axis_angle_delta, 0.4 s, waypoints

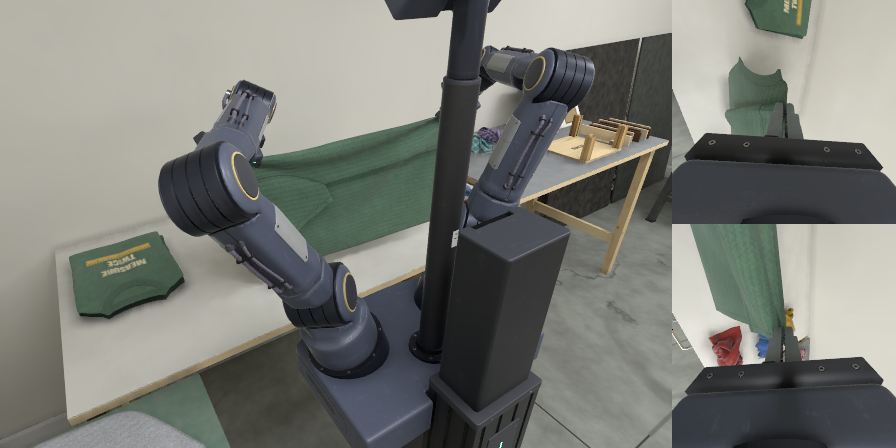R 419 -416 1235, 69 1 -73, 73 1 69, 3. L 411 214 1236, 69 1 -73, 73 1 69, 3. Base. Camera -470 478 1589, 74 -44 -50, -52 -85 -3

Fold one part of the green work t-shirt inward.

right position: -5.2 -0.1 5.2; rotation: 0.02 -1.00 0.00 9.4; gripper: 0.0
left position: -5.2 0.1 5.2; rotation: 0.02 -1.00 -0.01 9.4; gripper: 0.0
base: 0.0 0.0 0.0
